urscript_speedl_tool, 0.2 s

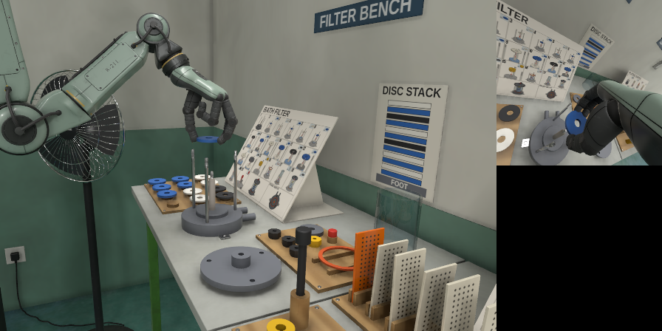R -93 139 893, -1 100 0, 99 1 -15, 49, tips 20 21 148, 31 89 150, 8 89 150, -14 52 67. Base. Camera 353, 0 23 97, 100 -1 0

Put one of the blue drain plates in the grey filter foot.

speedl(in_tool([-0.034, 0.047, 0.164, 0.01, 0.00, -0.08]), a=5)
rq_move(179)
set_thumb([0.000, 0.000, 0.000])
set_index([0.000, 0.000, 0.000])
set_middle([0.000, 0.000, 0.000])
set_ring([0.000, 0.000, 0.000])
set_base([0.000, 0.000, 0.00])
